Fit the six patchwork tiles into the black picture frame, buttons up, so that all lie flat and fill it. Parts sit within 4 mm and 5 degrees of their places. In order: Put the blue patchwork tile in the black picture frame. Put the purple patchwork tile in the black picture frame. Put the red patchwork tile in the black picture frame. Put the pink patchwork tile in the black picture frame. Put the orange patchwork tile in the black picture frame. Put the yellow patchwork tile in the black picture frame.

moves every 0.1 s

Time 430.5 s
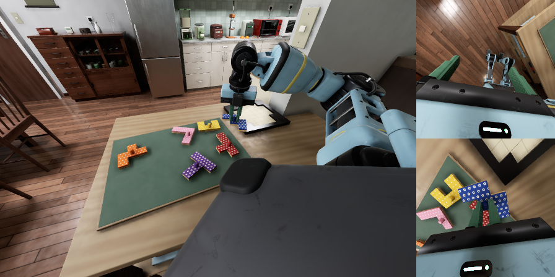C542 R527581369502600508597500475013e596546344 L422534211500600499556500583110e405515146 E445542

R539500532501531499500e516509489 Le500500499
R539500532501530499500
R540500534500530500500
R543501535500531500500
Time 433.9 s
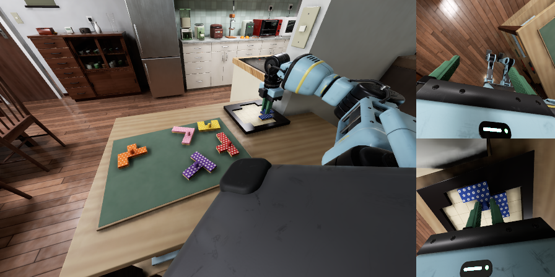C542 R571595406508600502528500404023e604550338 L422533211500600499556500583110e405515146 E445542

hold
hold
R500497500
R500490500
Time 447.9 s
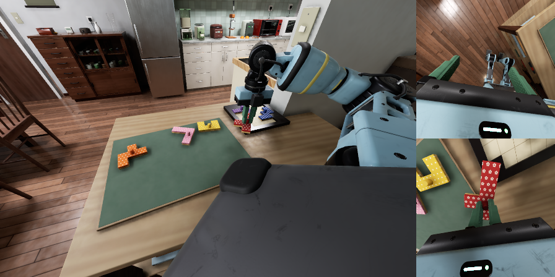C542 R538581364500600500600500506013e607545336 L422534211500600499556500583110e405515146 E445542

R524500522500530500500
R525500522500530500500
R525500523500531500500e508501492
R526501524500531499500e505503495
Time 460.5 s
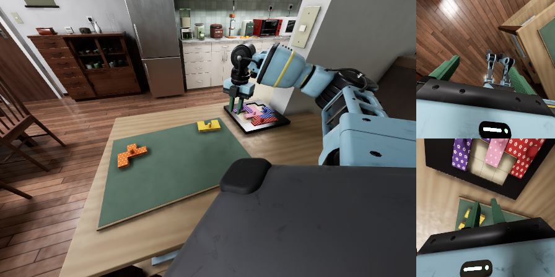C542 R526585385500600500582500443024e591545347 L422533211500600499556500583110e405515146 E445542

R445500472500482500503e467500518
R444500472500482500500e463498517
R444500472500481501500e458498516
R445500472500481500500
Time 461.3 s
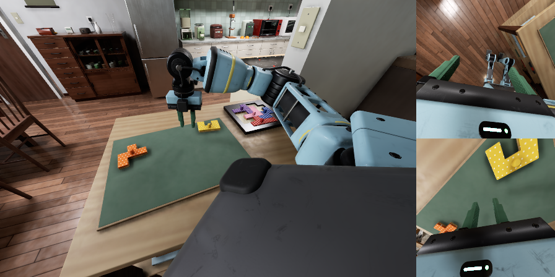C542 R477585360500600500600500497031e552547358 L422534211500600499556500583110e405515146 E445542

R446500473500482500500e447496498
R445499472500483500500
R445499472500484501500
R446501473500485501500
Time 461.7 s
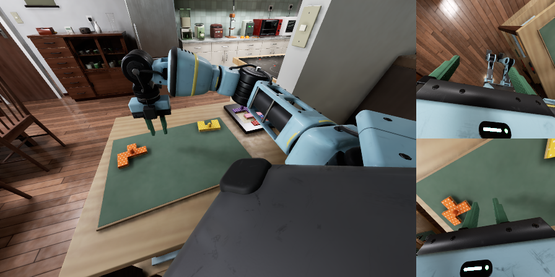C542 R453584348500600500597500523031e528544355 L422533211500600499556500583110e405515146 E445542

R450502475500487501500
R458504479500490501500
R469507485500493500500
R481510491501496500500
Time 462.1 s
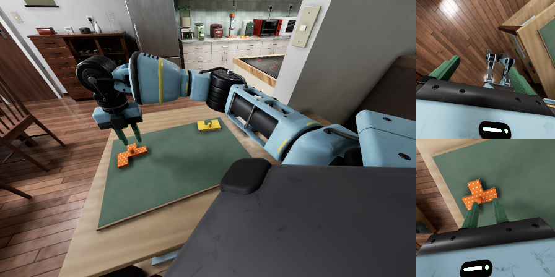C542 R435586338501600500592500538031e509545348 L422533211500600499556500583110e405515146 E445542

R490508496501498501500
hold
hold
R500500500
hold
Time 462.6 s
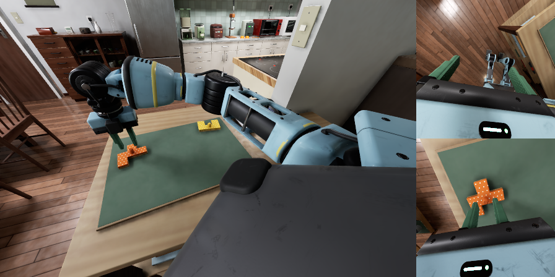C542 R432588337500600500592500540031e507545347 L422533211500600499556500583110e405515146 E445542

R500503499501500500496
R500508499503500501500
R500512499504500502500
R501513499505500502500
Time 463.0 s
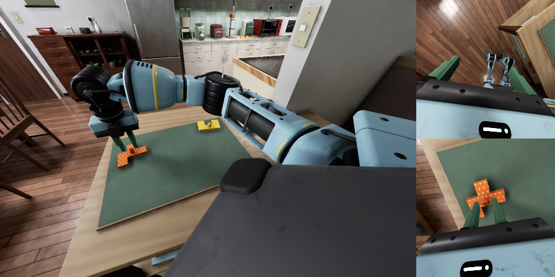C542 R432591337498600504592500540027e508547347 L422533211500600499556500583110e405515146 E445542

R500511499504500502500
R500508500
R500505501
R500503500
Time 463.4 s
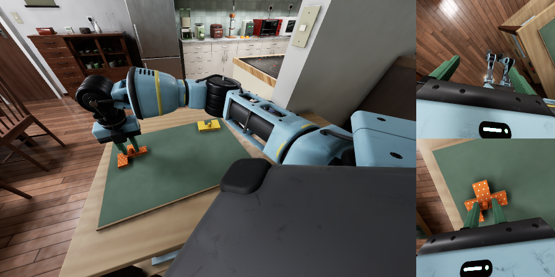C542 R432595337496600508592500540027e509548348 L422533211500600499556500583110e405515146 E445542

R500502500500500500472
hold
R500500500
hold
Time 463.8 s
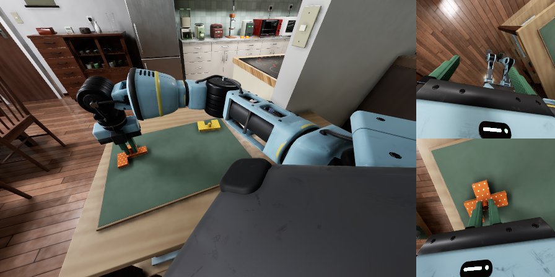C542 R432595337496600508592500540013e509549348 L422533211500600499556500583110e405515146 E445542

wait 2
R500496500
R500489500
R502480501500501500500
R506471504
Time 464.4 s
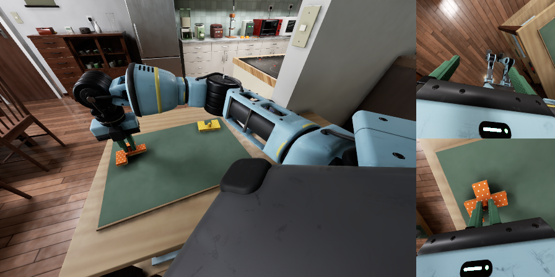C542 R432591337496600508592500540013e509546348 L422533211500600499556500583110e405515146 E445542

R518470511500504500500
R534477521500509500500e532488514
R546486529500513500500
R551494531500515499500
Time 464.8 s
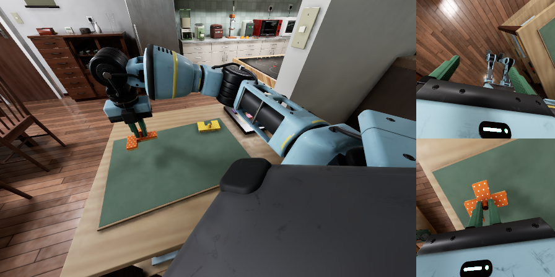C542 R445582346497600509596501528013e521543353 L422534211500600499556500583110e405515146 E445542

R551500531500517499500
R552500532500518499500
R552500532499519500500
R552500533499520500500
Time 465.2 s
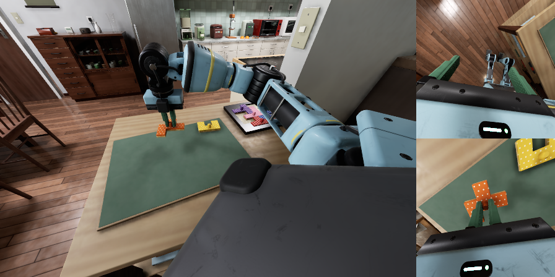C542 R468581360499600509600501501013e543544358 L422534211500600499556500583110e405515146 E445542

R551501532500520499500
R551500531500521499500
R552500532500522500500
R552500533500522500500
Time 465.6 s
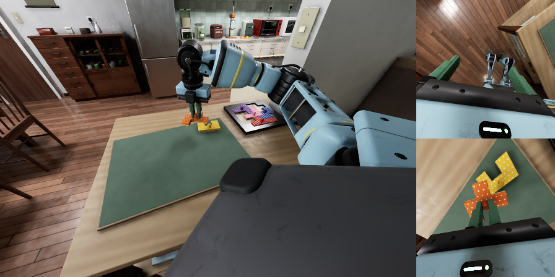C542 R490581374502600508595500470013e563545357 L422534211500600499556500583110e405515146 E445542

R552500533500522499500
R551500532500522499500
R552500532500522500500
R552500532500521500500
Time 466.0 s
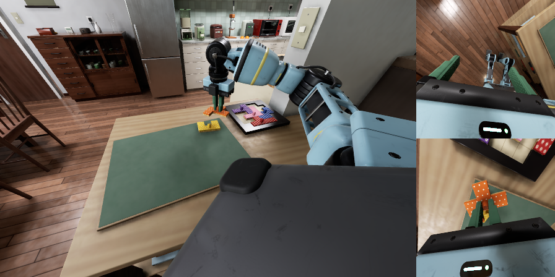C542 R513582388505600506580500440013e578546353 L422534211500600499556500583110e405515146 E445542

R552500533501521500500
R551500532501520500500
R551500532500519499500
R552500533500519499500
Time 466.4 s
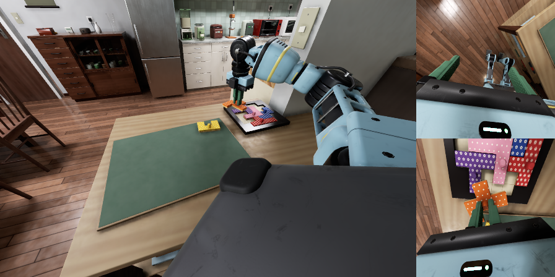C542 R536581402507600505558500418013e587545349 L422534211500600499556500583110e405515146 E445542

R551501532500518500500
R550501531501516500500
R546503528501513499500
R538507524501510499500
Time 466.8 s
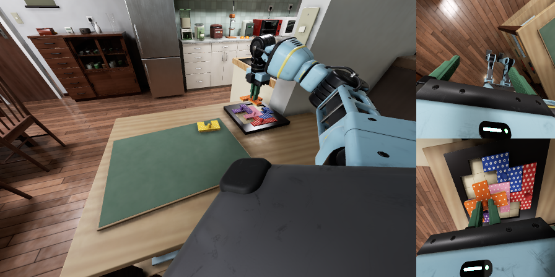C542 R558582416508600503536500407013e589545348 L422534211500600499556500583110e405515146 E445542

R526511518501507500500
R514513510500504500500
R505511504500502499500
hold
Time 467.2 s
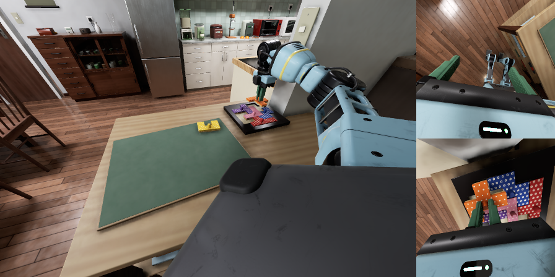C542 R566587421509600502529499404013e588546349 L422534211500600499556500583110e405515146 E445542

hold
hold
hold
R499502500500500501500
R499505500
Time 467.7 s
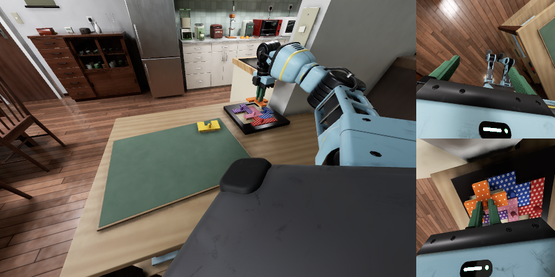C542 R565588421508600502529500404013e588546349 L422534211500600499556500583110e405515146 E445542

R500506500
R500506500
R500506499
R500506499
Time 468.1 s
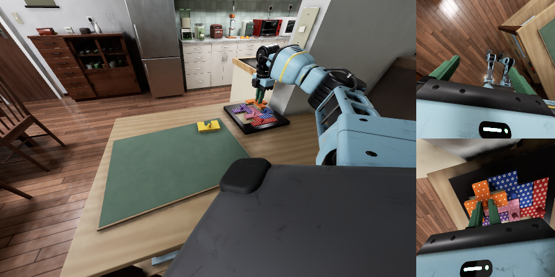C542 R565590421508600502529500404013e589546348 L422534211500600499556500583110e405515146 E445542

R500505500
R500505500
R500506500
R501506500
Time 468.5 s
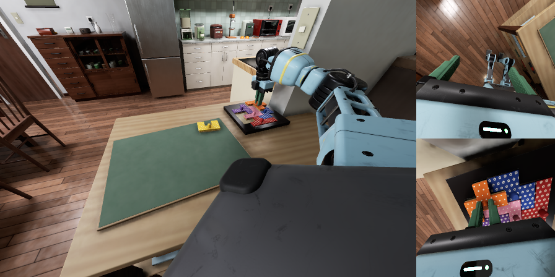C542 R565593421508600502529500404013e589546348 L422534211500600499556500583110e405515146 E445542

R500505500
R500505500
R500505500
R500505500
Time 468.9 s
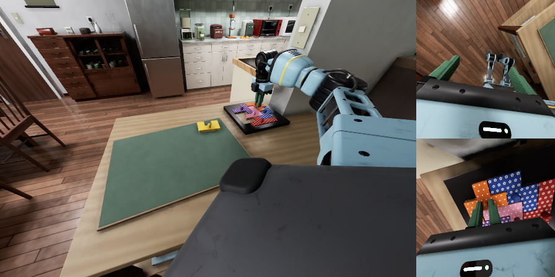C542 R565595421508600502529500404013e590546348 L422534211500600499556500583110e405515146 E445542

R500503500
hold
hold
R500501500500501500510
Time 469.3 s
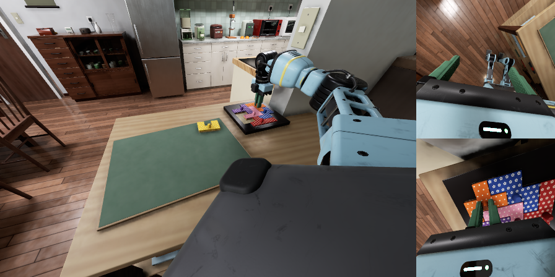C542 R565596421508600502529500404013e590546348 L422534211500600499556500583110e405515146 E445542

R500501500500501500508
R500501500
hold
R500497500
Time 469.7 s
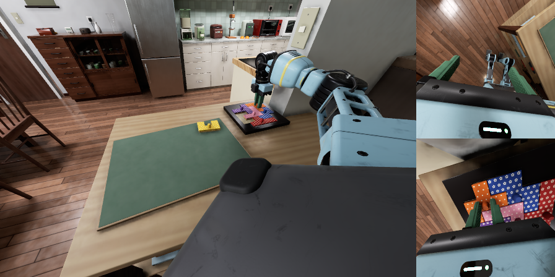C542 R565596421508600502528500404021e590546348 L422534211500600499556500583110e405515146 E445542

R500491500500499501500
R495483497500499502500
R488477492499499502500
R476479484499498502500
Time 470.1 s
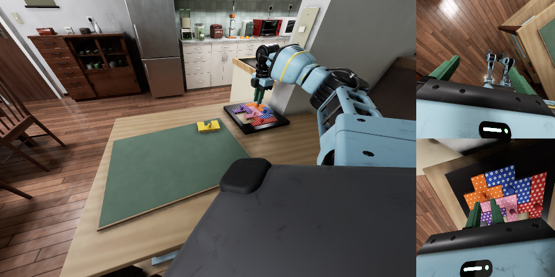C542 R562588418505600502530500404021e590546348 L422534211500600499556500583110e405515146 E445542

R463487475499497502500
R455493469499496502503
R452497467499495502500
R451500466499494502500
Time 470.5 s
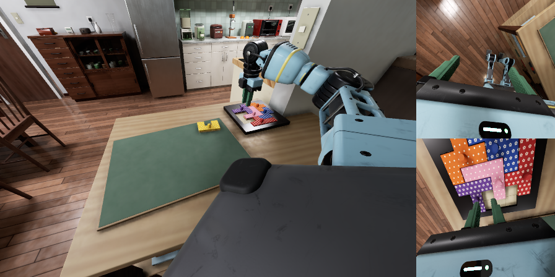C542 R542585405503600501536500407024e591545347 L422534211500600499556500583110e405515146 E445542

R449501465498494502500
R449500466498494502503
R449500466499494502500
R451501466500494501500
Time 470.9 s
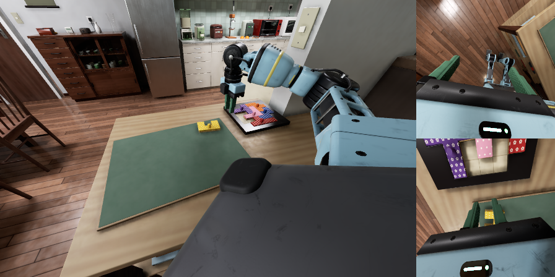C542 R521585390500600501544500410027e586547350 L422534211500600499556500583110e405515146 E445542

R452501466499494500500e477502511
R457502470499495500504
R464503476500496501500
R473507482
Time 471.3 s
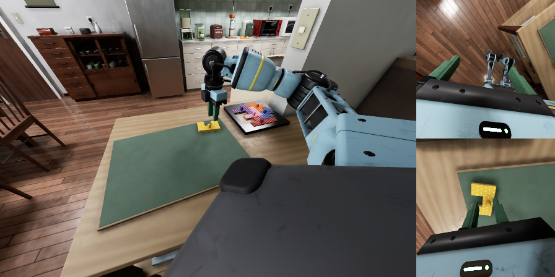C542 R503587378500600501550501414031e576548354 L422534211500600499556500583110e405515146 E445542

R483509488500499500500
R492508494
R497504498
hold
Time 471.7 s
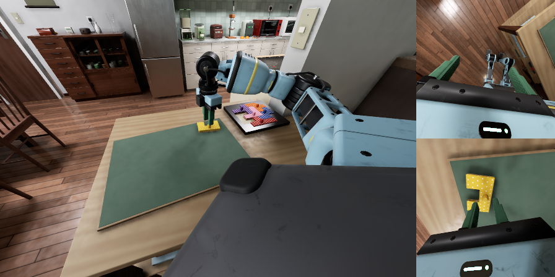C542 R500590375500600500551500414031e572549355 L422534211500600499556500583110e405515146 E445542

hold
R502505501499499500496
R503510502
R503513501500500500500
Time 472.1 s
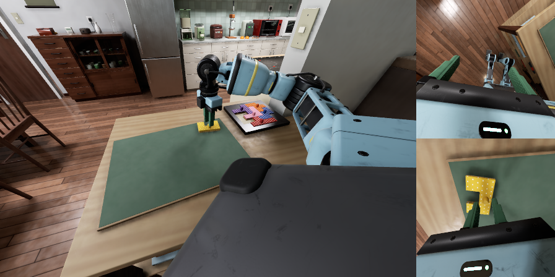C542 R500592376500600500551500414027e573550355 L422534211500600499556500583110e405515146 E445542

R502512500
R501509500
R500506501
R500504501
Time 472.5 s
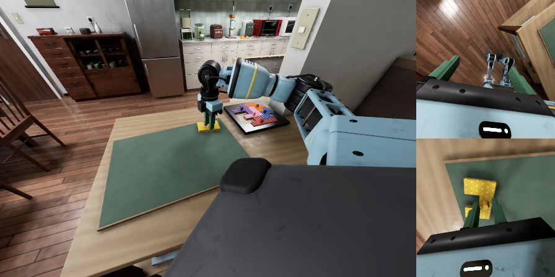C542 R501596376500600500551500414027e574551355 L422534211500600499556500583110e405515146 E445542

R500502500500500500472
hold
hold
hold
R500499500
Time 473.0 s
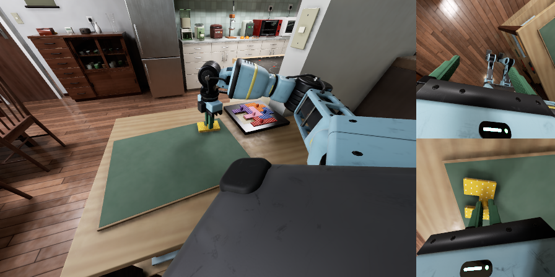C542 R501596376500600500551500414013e574551355 L422534211500600499556500583110e405515146 E445542

R500493500
R500485500
R504476502500503500500
R510470505500507500500
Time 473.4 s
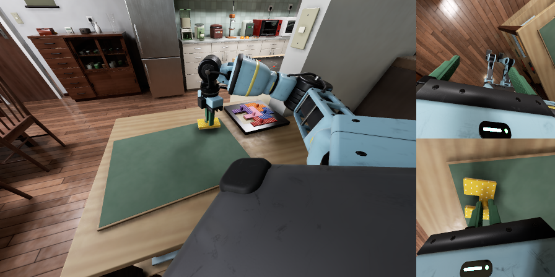C542 R501590376500600500550500413013e574550355 L422534211500600499556500583110e405515146 E445542

R520474509500516500500
R528483513500525500500
R531492515500530500500
R530497514499531500500
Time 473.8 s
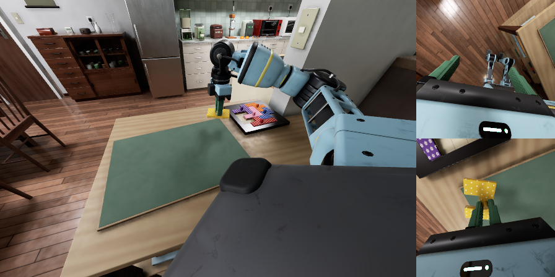C542 R512582381500600500519500402013e581547352 L422534211500600499556500583110e405515146 E445542

R528499513499531500500
R528499513500531499500
R527500513500531499500
R527501513500531500500
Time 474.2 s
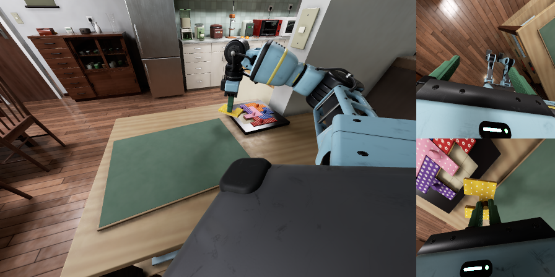C542 R524582387500600500472500404013e588546349 L422534211500600499556500583110e405515146 E445542

R528502514500531500500
R529503514500529500500
R527506512500525499500e513499492
R523509510500521499500e511501493
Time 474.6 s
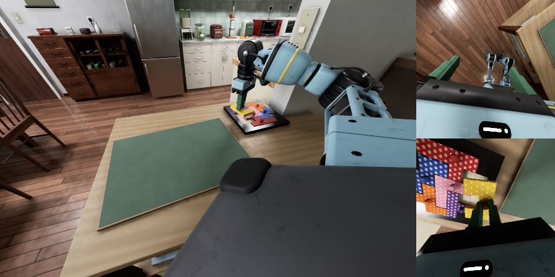C542 R536583393500600500434500425013e595544345 L422534211500600499556500583110e405515146 E445542

R515511508500515500500e508501495
R507511504500509500500e504500498
R503507501e502500500
hold
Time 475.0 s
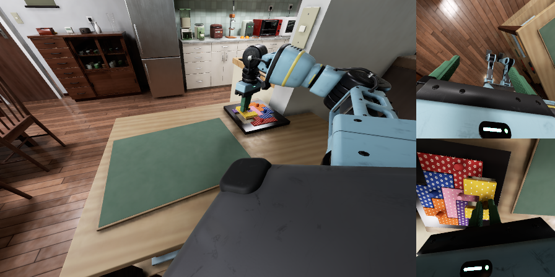C542 R541587395500600500423500436013e597544344 L422534211500600499556500583110e405515146 E445542

hold
R499500500500500500500
R499501500
R500503500
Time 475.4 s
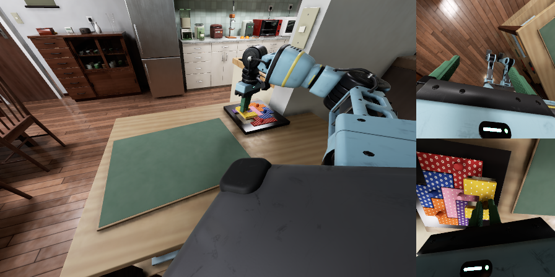C542 R541588395500600500423500436013e597544344 L422534211500600499556500583110e405515146 E445542

R500505500
R499505500
R499505499
R499506499
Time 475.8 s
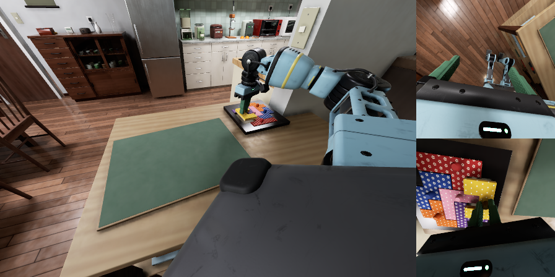C542 R541590395500600500423500436013e597544343 L422534211500600499556500583110e405515146 E445542

R500506500
R500505500
R500505500
R500506500
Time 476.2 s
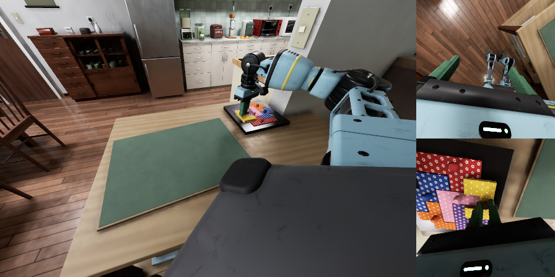C542 R540592395500600500423500436013e597544343 L422534211500600499556500583110e405515146 E445542

R500506500
R500505500
R500505500
R500505500
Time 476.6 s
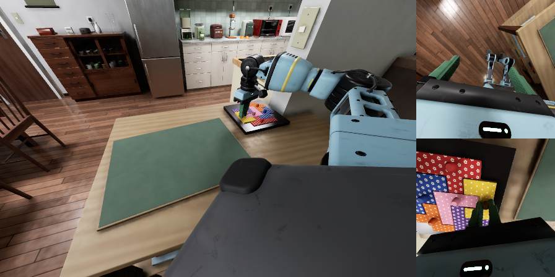C542 R540595395500600500423500436013e597544343 L422534211500600499556500583110e405515146 E445542

R500504500
hold
hold
R500501500500500500510
R500501500500500500508
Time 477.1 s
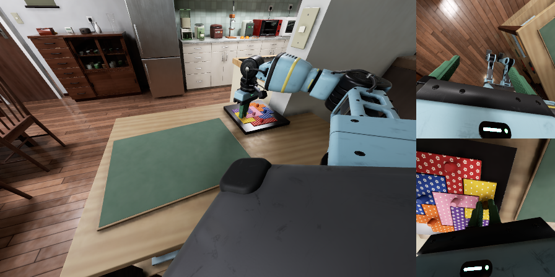C542 R540595395500600500423500436017e597544343 L422534211500600499556500583110e405515146 E445542

hold
hold
R500496500
R500490500
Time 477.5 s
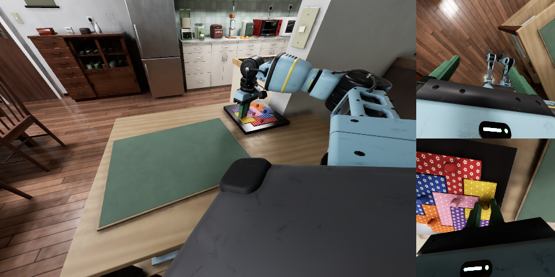C542 R540595395500600500423500436021e598544343 L422534211500600499556500583110e405515146 E445542

R500481500
R501471500
R505461499500500500510
R511455498
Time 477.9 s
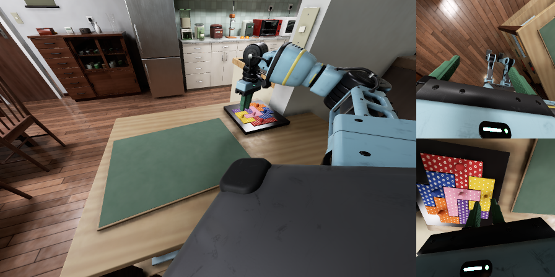C542 R541583394500600500423500436030e597544343 L422534211500600499556500583110e405515146 E445542

R515456497500500500511
R517462497
R516471497499500500509
R513481498
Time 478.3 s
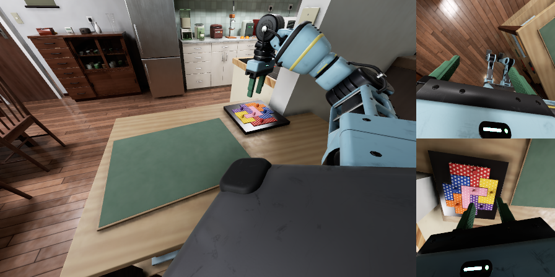C542 R548566393499600500423500437050e598543343 L422534211500600499556500583110e405515146 E445542

R508489498e502495497
Re502493497
hold
hold
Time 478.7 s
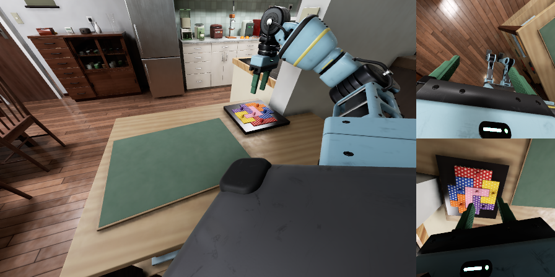C542 R550563393500600500423499436050e598541342 L422534211500600499556500583110e405515146 E445542

hold
hold
hold
hold
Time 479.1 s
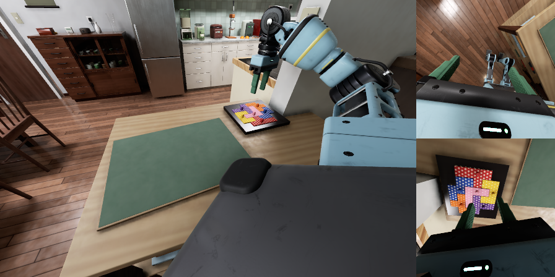C542 R550563393500600500423499436050e598541342 L422534211500600499556500583110e405515146 E445542

hold
hold
hold
hold
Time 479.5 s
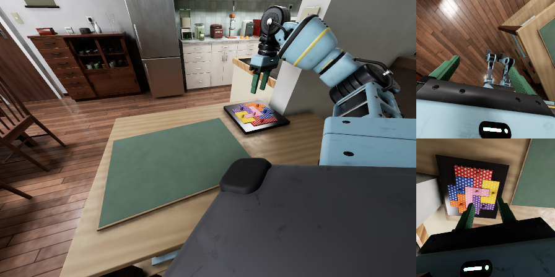C542 R550563393500600500423499436050e598541342 L422534211500600499556500583110e405515146 E445542

done
